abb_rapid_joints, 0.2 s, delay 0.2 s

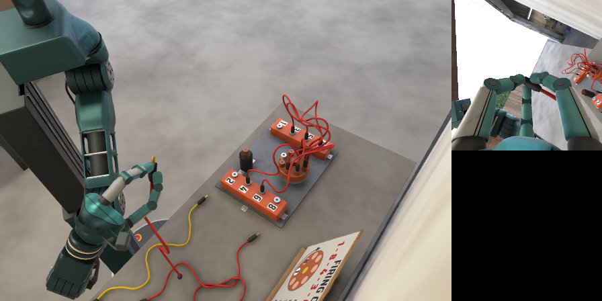R joints 107 50 76 145 -83 150, 135 -409 658, 89 43 13, 5 20 -98, 13, tips 0 -13 152, 14 8 153, -14 8 152. Torso joints 814. Base. Camera 149 -841 1180, 20 61 -77, 91 -40 -8
MoveAbsJ [106.7,49.6,76.2,145.1,-83.2,150.2], vmax, fine, tool0;
g_MoveTo 13.3;
Set_thumb [0.0,-12.8,152.1];
Set_index [13.9,8.0,152.5];
Set_middle [-13.9,8.0,152.4];
Set_torso [814.0];
Set_base [0.0,0.0,0.0];

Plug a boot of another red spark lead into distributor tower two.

g_MoveTo 0.0;
Set_thumb [0.0,-12.9,151.2];
Set_index [0.8,2.0,145.5];
Set_middle [-2.3,2.2,146.4];
